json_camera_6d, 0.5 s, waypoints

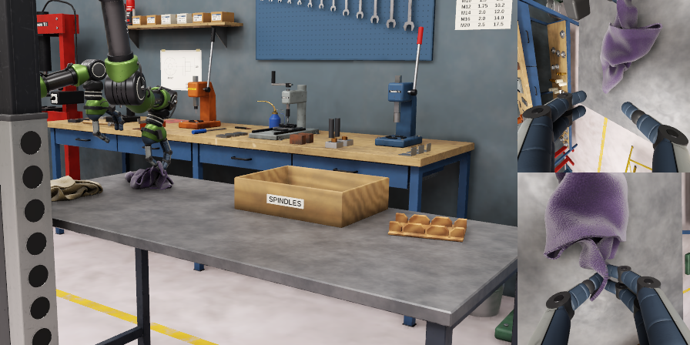R -341 -25 2268, 18 93 31, 75 -33 57, 0, tips 0 -8 146, 12 10 147, -12 6 147. L -523 -142 2323, 34 72 61, -48 69 -54, 50, tips 0 34 145, 12 -33 147, -12 -33 147. Base. Camera 458, 0 -99 -17
{"right": {"position": [-0.341, -0.025, 2.268], "rotation": [-0.635, -0.134, 0.760, 0.752, -0.331, 0.570], "gripper": 0.000, "thumb": [0.000, -0.008, 0.146], "index": [0.012, 0.010, 0.147], "middle": [-0.012, 0.006, 0.147]}, "left": {"position": [-0.523, -0.142, 2.323], "rotation": [0.809, 0.106, -0.578, -0.479, 0.688, -0.545], "gripper": 0.050, "thumb": [0.000, 0.034, 0.145], "index": [0.012, -0.033, 0.147], "middle": [-0.012, -0.033, 0.147]}, "base": [0.000, 0.000, 0.000]}

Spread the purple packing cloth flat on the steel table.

{"right": {"position": [-0.331, -0.064, 2.259], "rotation": [-0.669, -0.130, 0.732, 0.668, -0.535, 0.517], "gripper": 0.000, "thumb": [0.000, 0.021, 0.129], "index": [0.012, -0.013, 0.136], "middle": [-0.012, -0.016, 0.135]}, "left": {"position": [-0.523, -0.143, 2.323], "rotation": [0.809, 0.106, -0.578, -0.479, 0.688, -0.544], "gripper": 0.050, "thumb": [0.000, 0.034, 0.145], "index": [0.012, -0.033, 0.147], "middle": [-0.012, -0.033, 0.147]}, "base": [0.000, 0.000, 0.000]}
